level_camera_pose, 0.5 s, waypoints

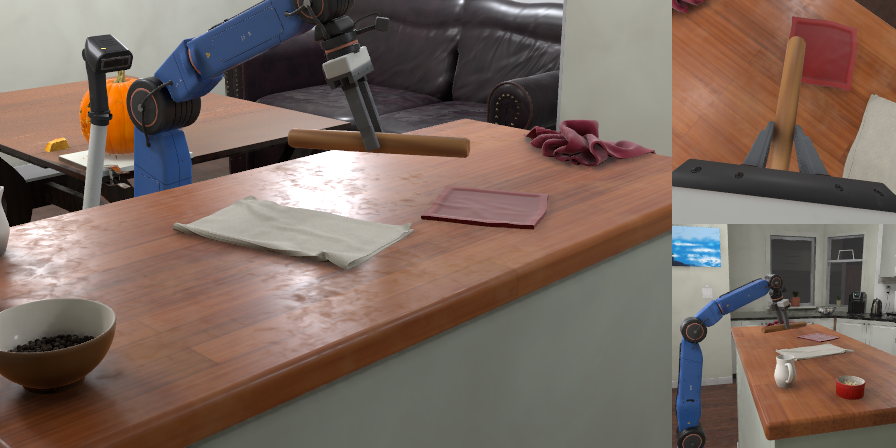R 66 418 1751, 33 94 -10, -30 0 -95, 36. Camera 1568, 0 31 95, 100 1 0
R516604688533594490470500405036

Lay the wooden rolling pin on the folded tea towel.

R501607660531594486460499408000
